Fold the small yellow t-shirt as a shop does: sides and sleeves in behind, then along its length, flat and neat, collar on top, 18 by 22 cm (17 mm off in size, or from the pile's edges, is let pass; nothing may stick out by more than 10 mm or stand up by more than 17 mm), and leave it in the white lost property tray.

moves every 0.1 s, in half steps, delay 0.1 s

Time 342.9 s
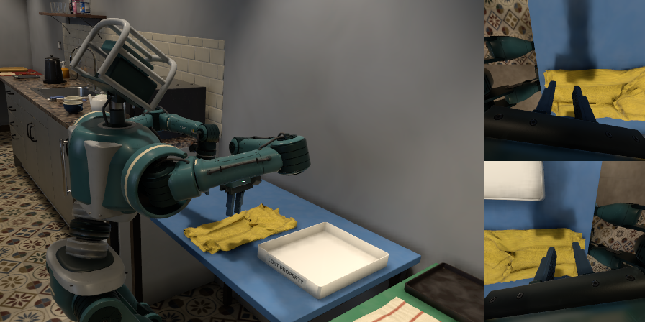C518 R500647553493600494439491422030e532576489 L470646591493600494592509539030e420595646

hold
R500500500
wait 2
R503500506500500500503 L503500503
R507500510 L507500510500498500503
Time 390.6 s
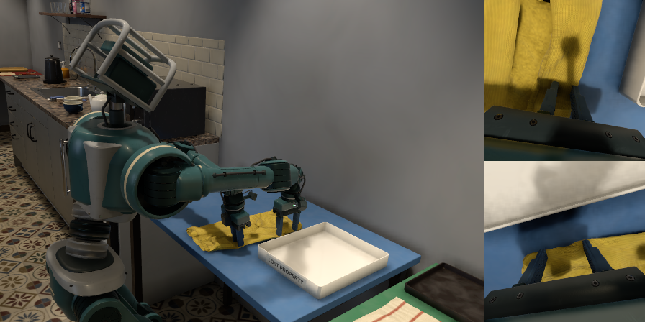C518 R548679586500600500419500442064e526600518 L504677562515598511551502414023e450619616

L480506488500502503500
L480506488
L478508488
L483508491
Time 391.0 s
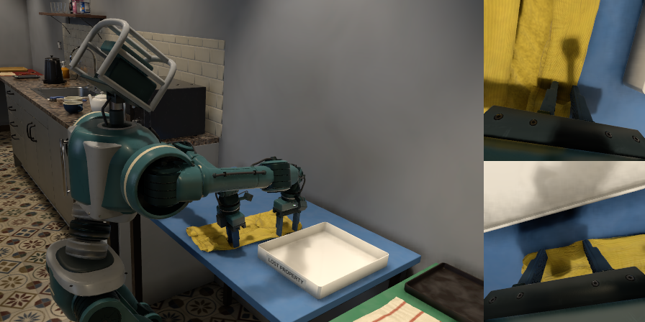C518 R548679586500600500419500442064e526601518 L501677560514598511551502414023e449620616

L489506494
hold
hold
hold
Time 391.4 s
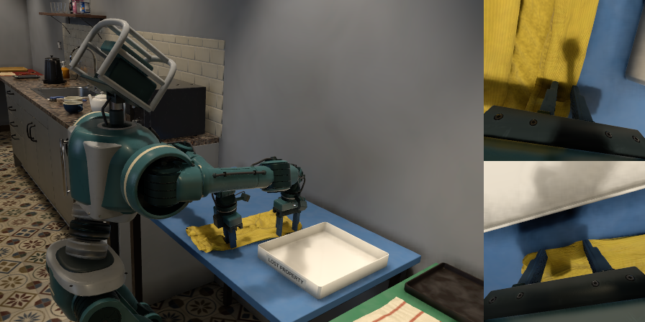C518 R548679586500600500419500442064e526601518 L499677559515598511551502414023e449620616

L494506497
L487506493499500504500
L480506488
L478506488
L479506490
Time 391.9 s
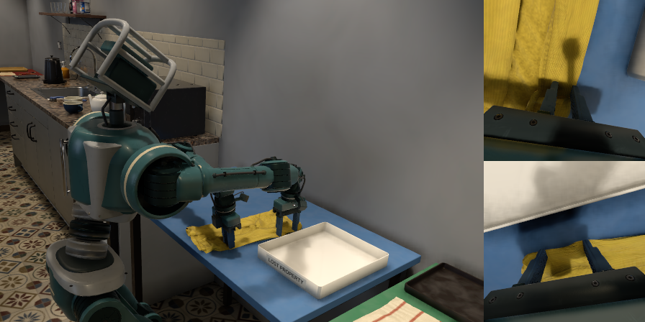C518 R548679586500600500419500442064e526601518 L497677558514598511551502414023e449620616

L479506490
L478506488
L478506488
L478506488
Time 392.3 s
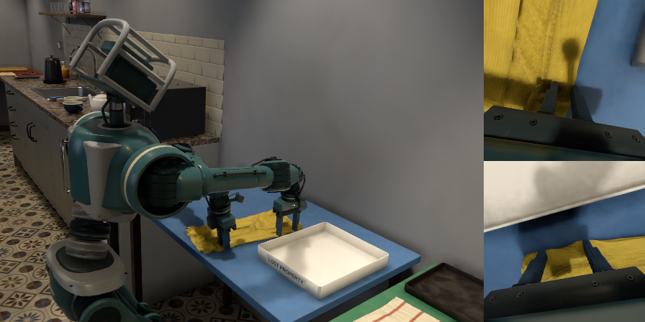C518 R548679586500600500419500442064e526600518 L493677556514598511551502414023e449621616

L478508488
L476508487
L476508487
L476508487
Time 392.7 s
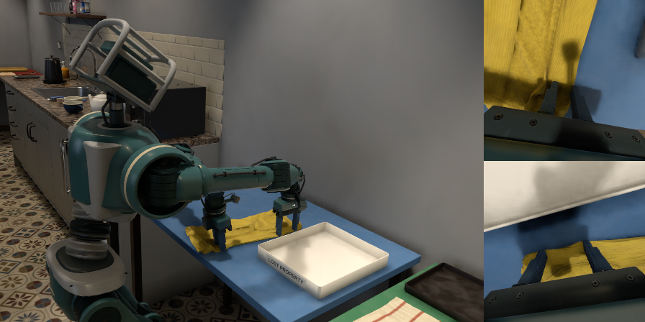C518 R548679586500600500419500442064e526600518 L490677555514598511551503414023e448621616

L479506487
L479506487
L478506488
L478508488
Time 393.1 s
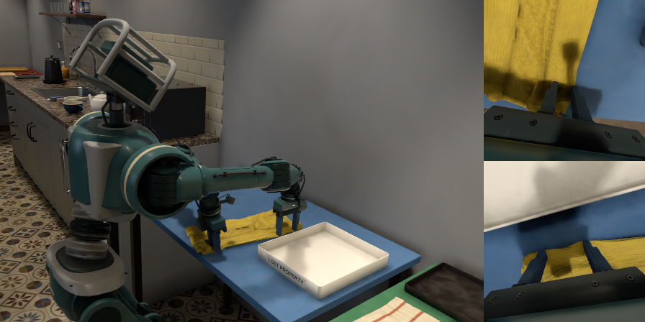C518 R548679586500600500419500442064e526601518 L486677552514598511551503414023e448622616

L478508488
L480506488
L480506488
L479506487
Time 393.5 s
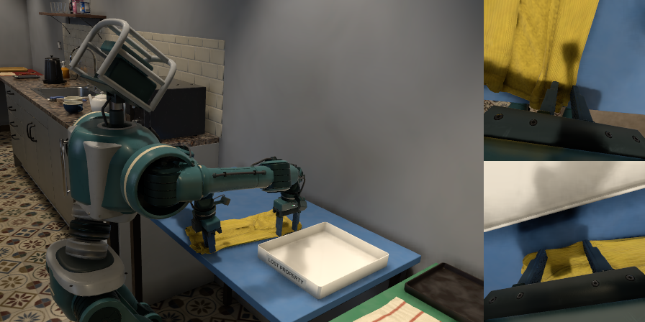C518 R548679586500600500419500442064e526601518 L482677551513598511551503414023e448623615

L478506488
L478506488
L478506488
L480506488
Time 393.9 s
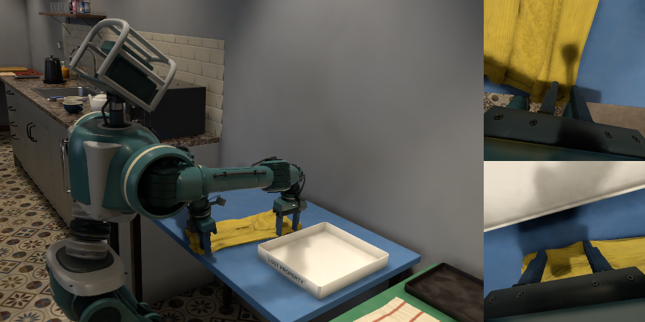C518 R548679586500600500419500442064e526600518 L478677549514598511551503414023e448624615

hold
L492508494
hold
hold
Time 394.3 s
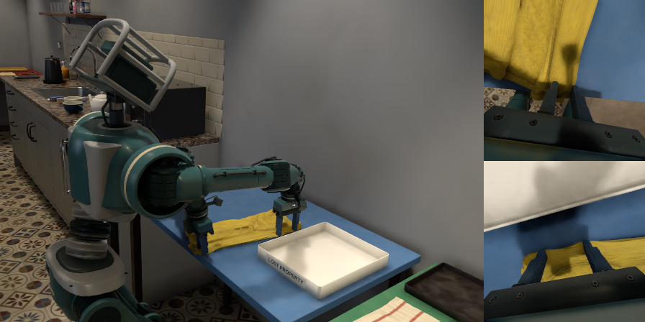C518 R547679586500600500419500442064e526600518 L477677548514598511551503414023e448624614

L489496497497498503500
L484484498
L490468513496498501500
L500458528496500501500
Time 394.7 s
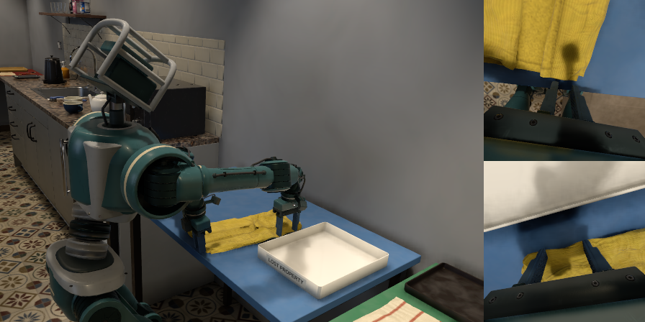C518 R548679586500600501419500442064e526601518 L474675548513599510552502414023e448624615

L511452548497498503500
L519450562
L522458571497498503500
L520472572497498503500
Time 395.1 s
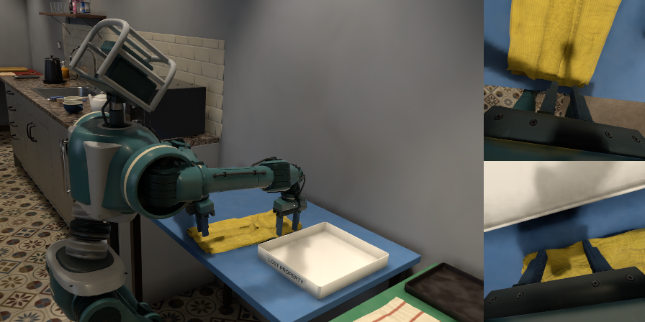C518 R548679586500600501419500442064e526601518 L476665558512599509552501415023e445619622

L516486557
L512494538
L508498517
L504500507
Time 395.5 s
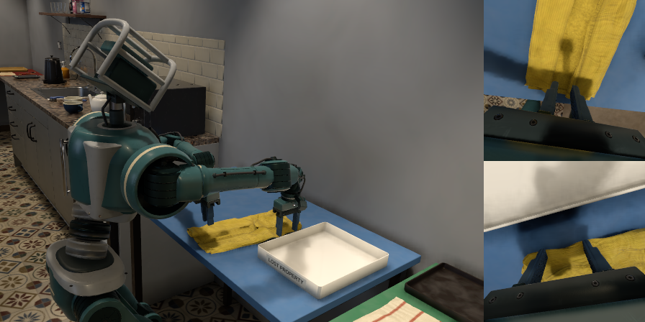C518 R548679586500600501419500442064e526601518 L479662568511599508553501415023e438615630

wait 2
R501510499 L501502501
R501504499 L503502503
R500496500 L504500507
R500488500 L504498510
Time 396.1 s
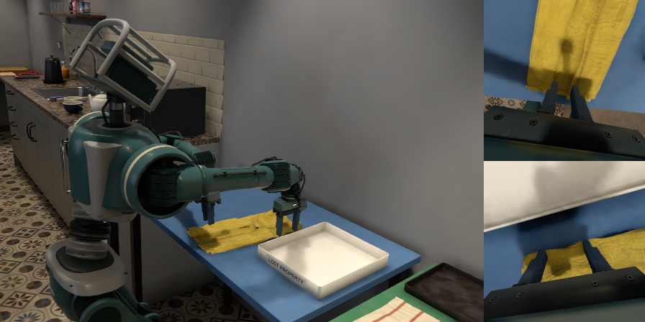C518 R548679586500600500419500441063e526600518 L479662569511599508553501415023e438615631

R499478501 L506498511501502501500
R497472503 L507500516
R494470508 L508500520501500499500
R490472513501500501500 L508502526501500499500
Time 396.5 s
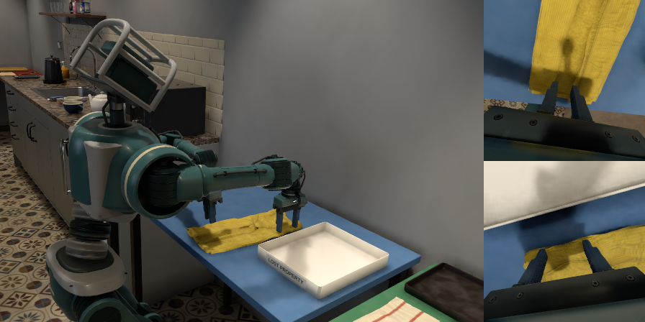C518 R547675587500600500419500441064e527598518 L481661571510599508552502415023e437614632

R483474522 L508504528
R476474532503498503500 L508506531501502499500
R467476543503498503500e483488531 L508508537
R461480546503498503500 L508510537
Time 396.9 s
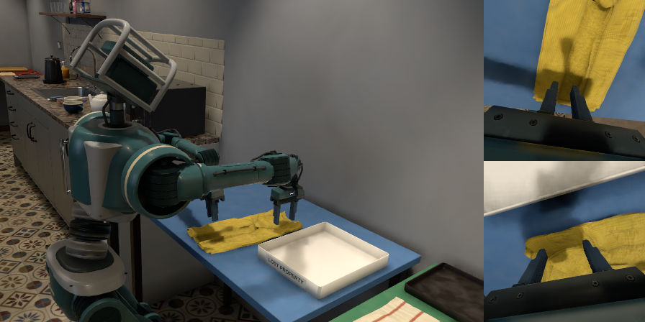C518 R544669591499600501419500441064e525596520 L482662577511599509552502415023e434614635

R461486549503498503500 L508512534501502499500
R461494549504498504500 L510512530
R461502549506500503500 L512510527
R460506550506500503500 L512510524
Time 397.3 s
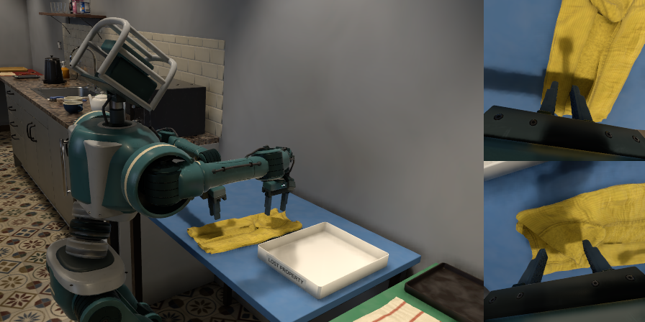C518 R536666601496600503420499440064e521596527 L484664584512599510551502414023e430614637

R457512553 L511514523501500499500
R458516552503500503500 L510516521
R465518545504500504500 L508516517
R476518532506500503500 L507516513
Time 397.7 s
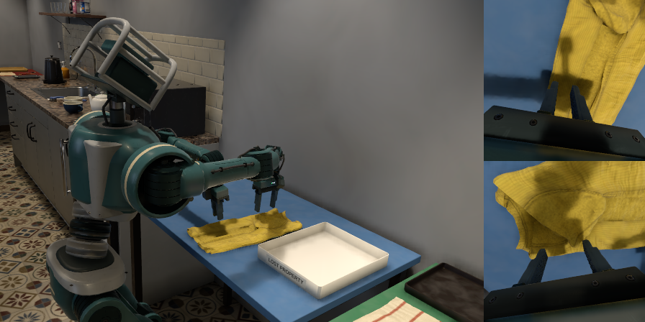C518 R527668612494600506420499440064e514599536 L487667589512599510551502414023e428614639

R484520521504500501500 L504518507501500499500
R493522510 L501520501
R497528503501500501500 L500522500
R501530501e493514507 L500526500
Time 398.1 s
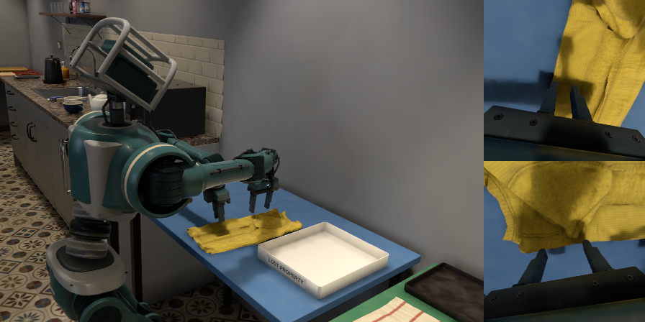C518 R523672617493599509420499440064e509603540 L488670591513599511551502414023e427616639

R500530500e493510507 L500524500
R500524500 L500520500
R500518500 L501514499
R500514500 L500512497
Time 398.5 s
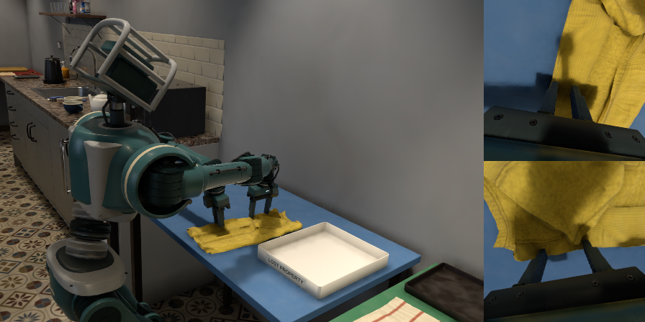C518 R523678617492599509420499440064e508606541 L488675591513599511551502414023e427618638

hold
R501508499
hold
hold
hold
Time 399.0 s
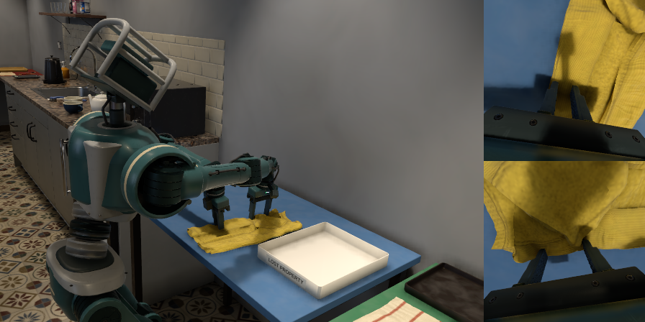C518 R524679617492599509420500440064e507606542 L488676591513599511551502414023e427619638

L494502497
L486504491
L482504490
L482502490
L480504488
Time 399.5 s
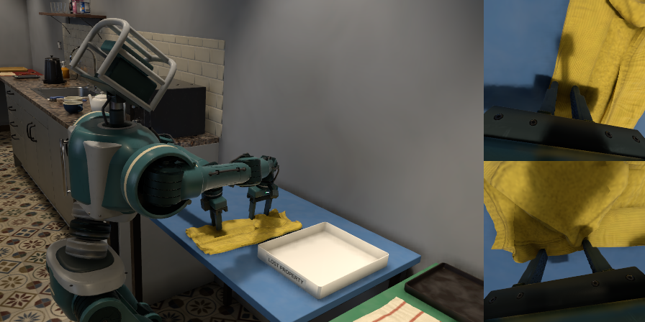C518 R524679617492599509420500440064e507606542 L485677589514598511551502414023e426619638

L480504488
L482504490
L482506490
L480506488
